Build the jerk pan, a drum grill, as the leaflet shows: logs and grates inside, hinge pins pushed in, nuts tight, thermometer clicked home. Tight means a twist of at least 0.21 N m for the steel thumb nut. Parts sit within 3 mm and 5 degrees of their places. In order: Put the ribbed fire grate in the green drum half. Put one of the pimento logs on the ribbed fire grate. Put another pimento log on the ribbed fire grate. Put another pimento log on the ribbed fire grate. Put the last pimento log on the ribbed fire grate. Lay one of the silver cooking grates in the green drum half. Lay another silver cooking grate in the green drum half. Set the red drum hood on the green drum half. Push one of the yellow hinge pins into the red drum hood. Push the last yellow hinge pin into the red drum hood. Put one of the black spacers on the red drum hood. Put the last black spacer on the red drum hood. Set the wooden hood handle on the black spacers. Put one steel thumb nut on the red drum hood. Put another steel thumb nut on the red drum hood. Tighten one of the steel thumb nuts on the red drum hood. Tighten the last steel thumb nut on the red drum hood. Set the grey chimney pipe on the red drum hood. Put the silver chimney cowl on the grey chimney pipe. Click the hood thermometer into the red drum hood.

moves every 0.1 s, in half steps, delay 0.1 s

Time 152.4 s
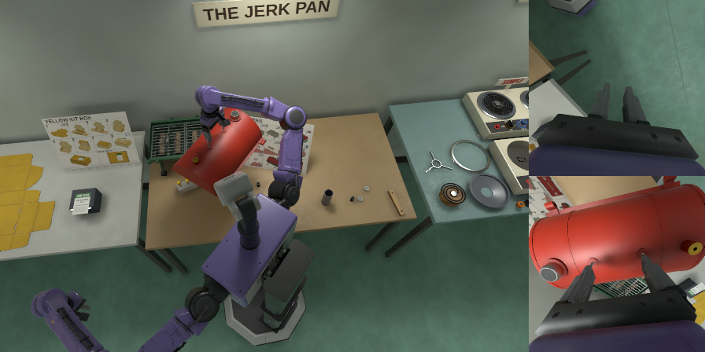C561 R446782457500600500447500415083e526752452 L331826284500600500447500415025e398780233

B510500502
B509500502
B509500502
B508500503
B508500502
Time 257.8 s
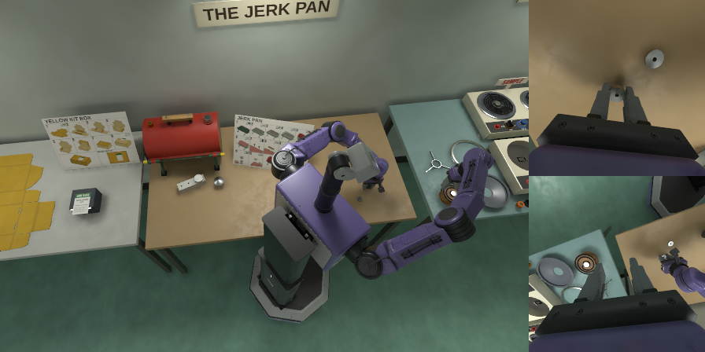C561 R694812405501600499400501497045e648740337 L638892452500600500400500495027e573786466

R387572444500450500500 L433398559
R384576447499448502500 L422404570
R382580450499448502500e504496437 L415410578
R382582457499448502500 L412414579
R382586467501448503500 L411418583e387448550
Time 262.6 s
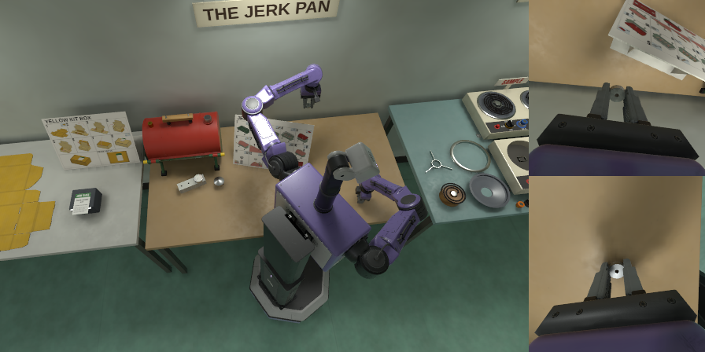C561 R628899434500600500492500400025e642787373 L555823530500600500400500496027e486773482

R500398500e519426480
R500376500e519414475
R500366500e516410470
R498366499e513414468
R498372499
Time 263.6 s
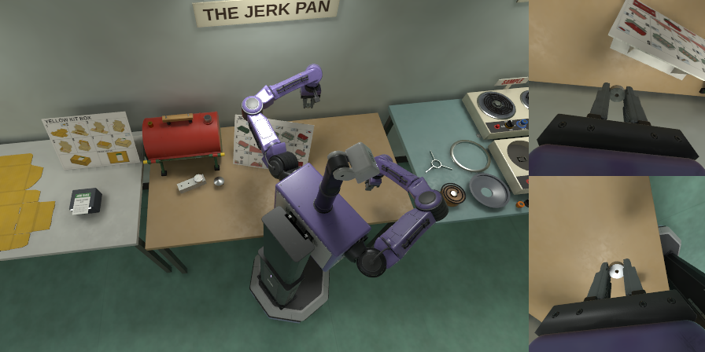C561 R628861434500600500492500400025e646762365 L555823530500600500400500496027e486773482

hold
hold
B498500501
B493500504
B485500508
B477500512
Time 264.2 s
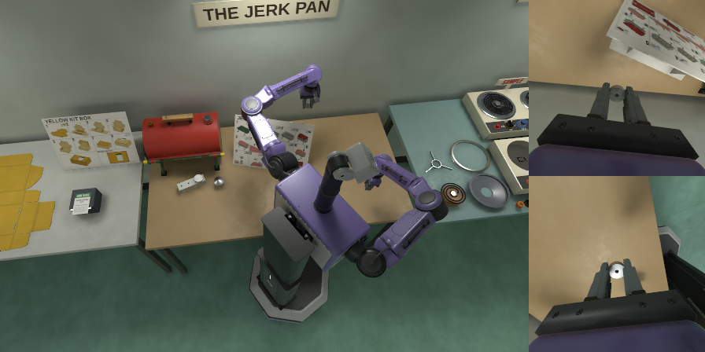C561 R626861434499600500493500400025e644762364 L552823529499600500400499495027e483773480

B468500516
B460499520
L495496496 B453499525
B447499528
B441498529
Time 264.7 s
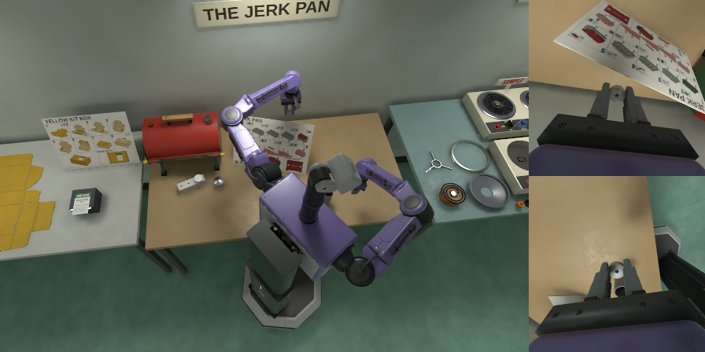C561 R604861427500600500500500400025e627762359 L523823516500600500401500487027e458773463

R498498499 B435498533
L497498497 B431498535
B428498536
B425497539
B423497540
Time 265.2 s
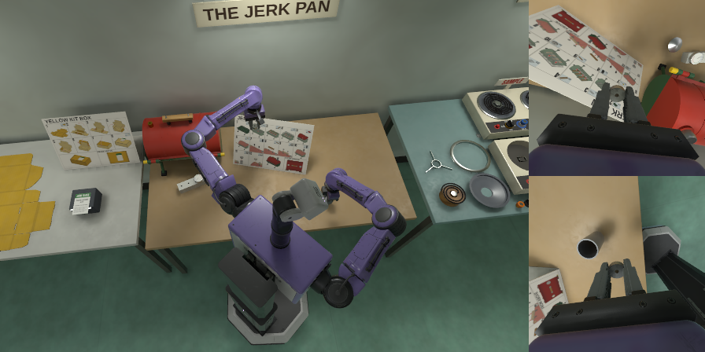C561 R569861412500600500512500401025e600762347 L477823490500600500403500475027e419774429

B422497540
B422497539
B423497539
B425497538
B428497536
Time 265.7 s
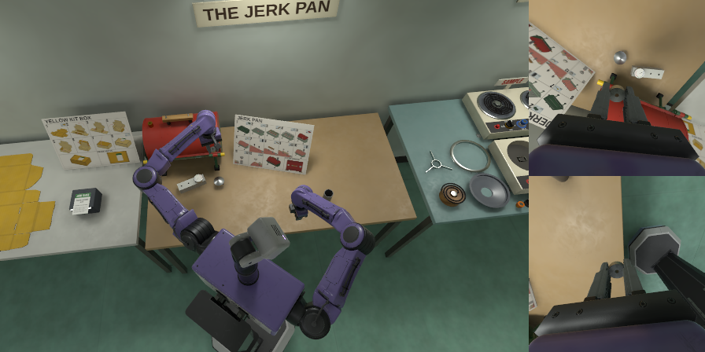C561 R532861389500600500526500403025e572762330 L430823454500600500407500462027e381774386

B431498535
B436498531
B442498529
B448498528
B454499523
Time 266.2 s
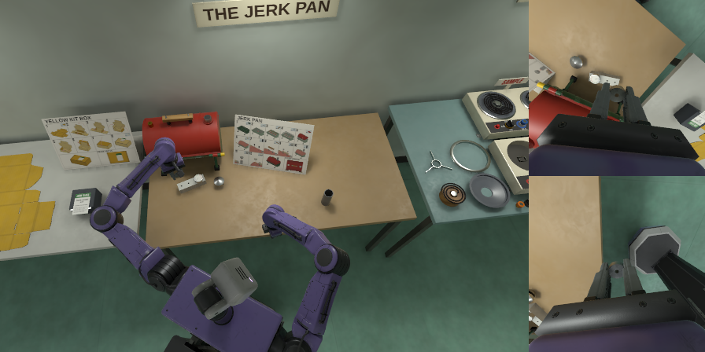C561 R505861368500600500537500407025e551762313 L396823420500600500412500452027e355774348

B461499518
R504500500 L505500504 B469499515
B477499512
B486499507
R503502503
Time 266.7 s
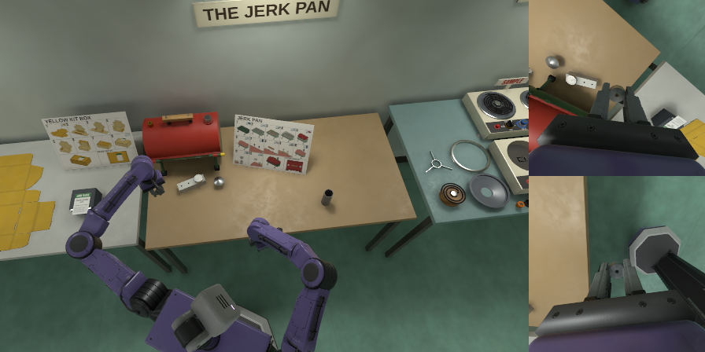C561 R493860356500600500541500409025e543762304 L382822404500600500415500448027e345773329

B502500506
B510500515
B518500527
R497500501 L497500501 B525501538
L497502501 B532501548
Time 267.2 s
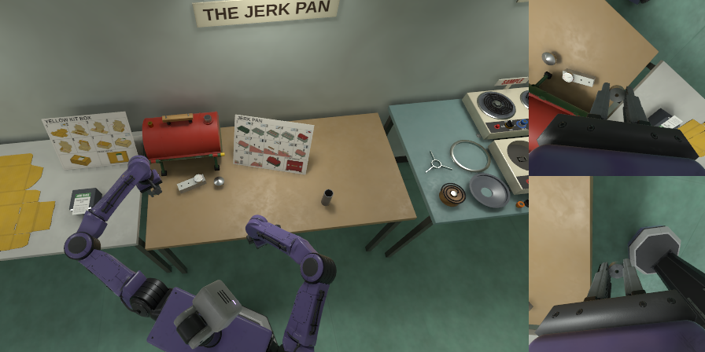C561 R490861363500600500546500411025e542762314 L377822405500600500418500443027e344773329

R497502503 L496502500 B539502557
B545502563
B550503572
R499500502 B554504577
L498500499 B558505583
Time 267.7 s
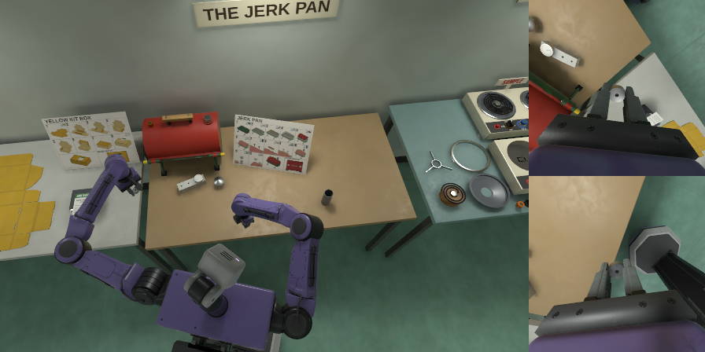C561 R471861390500600500564500423025e532762353 L351822406500600500432500427027e335774324

R496498500 B562505586
B564506588
B565506589
B565506589
L497500497 B565506586
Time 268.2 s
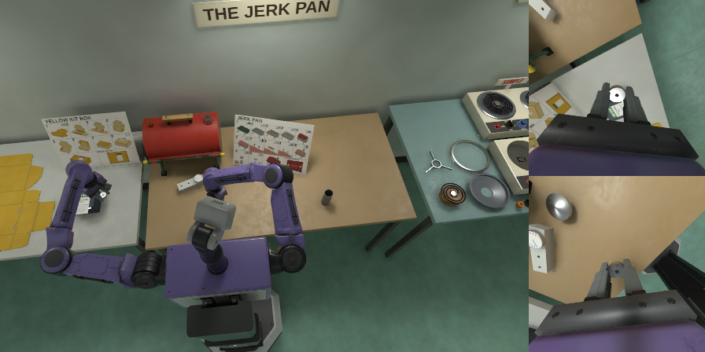C561 R436861419500600500584500446025e505762402 L317823399500600500457500410027e327774315

B563506585
B561506581
R501500498 B557505575
B553505570
L502498501 B548504563
